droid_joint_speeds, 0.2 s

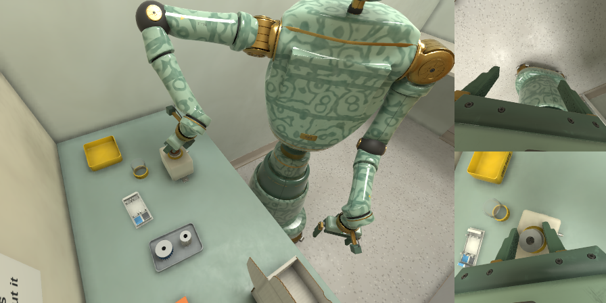R joints -53 117 13 124 90 -92 16, 281 -484 944, -14 -55 -82, -97 25 0, 45. L joints 8 2 -14 85 36 -106 48, 373 175 717, 0 0 -100, 0 -100 0, 110. Torso joints 396. Base. Camera 785 -182 1554, -65 -12 -75, -23 97 5

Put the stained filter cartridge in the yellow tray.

[-0.01, 0.01, 0.00, 0.00, 0.00, 0.00, 0.01, 0.69, 0.00, 0.00, 0.00, 0.00, 0.00, 0.00, 0.00, 0.00, 0.000, 0.000, 0.000, 0.00]
